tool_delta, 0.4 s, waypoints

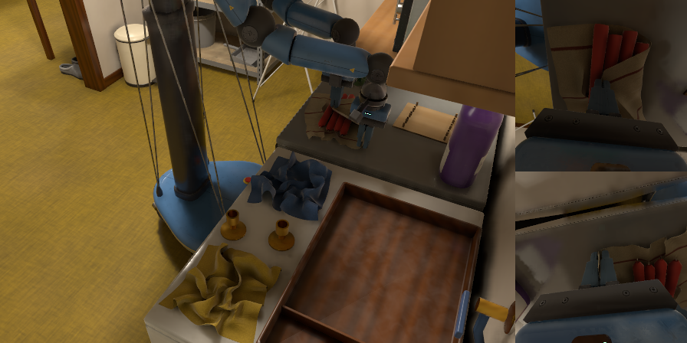R 294 731 934, 0 100 0, -89 0 46, 7. L 242 726 1125, 0 100 0, 89 0 -46, 2. Base. Camera 1610, 0 67 74, 100 0 0

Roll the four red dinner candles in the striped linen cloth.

R501499500500500500497 L501500501500501500501 B500500500
